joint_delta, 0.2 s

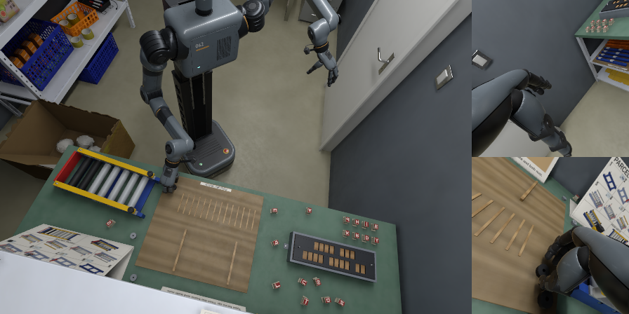R joints -15 13 -4 110 -20 -75 62, 434 -400 47, 0 0 -100, 57 -82 0, 30, tips 17 23 123, 26 70 124, 6 70 124, -13 40 66. L joints 87 138 -96 128 -100 50 -139, 399 442 324, 0 0 -100, -90 -43 0, 96, tips 17 13 122, 29 -106 123, 6 -107 125, -18 -107 121. Torso joints 799. Base. Camera 855 -434 1178, -32 30 -90, 54 84 9

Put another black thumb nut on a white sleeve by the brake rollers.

R498496496478493522510501t500500500i500501500m500501500r500500500 B500500500
